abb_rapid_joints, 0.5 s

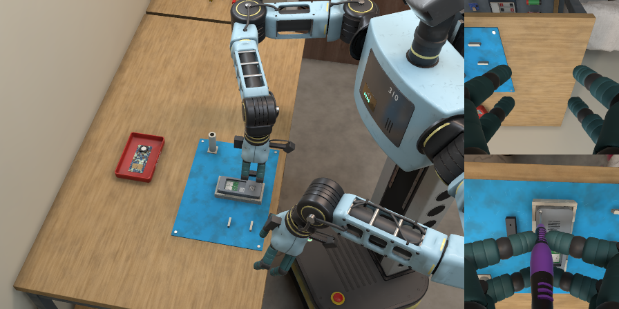R joints 87 27 -91 107 -94 88 -163, 412 -38 76, 2 1 -100, 45 89 2, 3, tips 18 -10 107, 19 9 107, -19 5 109, -19 -5 109. L joints 124 67 -116 118 97 -70 -70, 479 233 178, 31 -17 -94, 49 87 0, 58, tips 19 37 131, 19 -36 131, -19 -37 131, -19 36 131. Torso joints 653. Base. Camera 707 680 1135, -19 -59 -79, -95 31 0
T_ROB_R: MoveAbsJ [87.1,27.2,-90.7,107.5,-94.1,88.0,-162.9], vmax, fine, tool0;
T_ROB_R: g_MoveTo 2.9;
T_ROB_R: Set_thumb [18.2,-9.8,107.0];
T_ROB_R: Set_index [18.6,9.3,107.4];
T_ROB_R: Set_middle [-18.6,4.7,109.1];
T_ROB_R: Set_ring [-18.6,-4.6,109.3];
T_ROB_L: MoveAbsJ [124.1,66.8,-115.7,118.2,96.9,-70.0,-69.6], vmax, fine, tool0;
T_ROB_L: g_MoveTo 57.7;
T_ROB_L: Set_thumb [18.6,37.5,131.4];
T_ROB_L: Set_index [18.6,-36.4,131.0];
T_ROB_L: Set_middle [-18.6,-36.8,131.1];
T_ROB_L: Set_ring [-18.6,36.5,131.1];
Set_torso [653.3];
Set_base [0.0,0.0,0.0];

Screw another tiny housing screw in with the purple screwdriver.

T_ROB_R: MoveAbsJ [86.2,28.4,-90.2,109.7,-94.8,89.6,-123.6], vmax, fine, tool0;
T_ROB_R: g_MoveTo 0.0;
T_ROB_R: Set_thumb [17.4,0.2,99.3];
T_ROB_R: Set_index [26.6,-5.7,93.4];
T_ROB_R: Set_middle [-18.6,-12.7,91.8];
T_ROB_R: Set_ring [-18.6,12.6,91.9];
T_ROB_L: MoveAbsJ [124.1,66.8,-115.7,118.1,96.9,-70.0,-69.6], vmax, fine, tool0;
T_ROB_L: g_MoveTo 58.0;
T_ROB_L: Set_thumb [18.5,37.1,131.6];
T_ROB_L: Set_index [18.6,-36.8,131.1];
T_ROB_L: Set_middle [-18.6,-37.1,131.1];
T_ROB_L: Set_ring [-18.6,36.8,131.1];
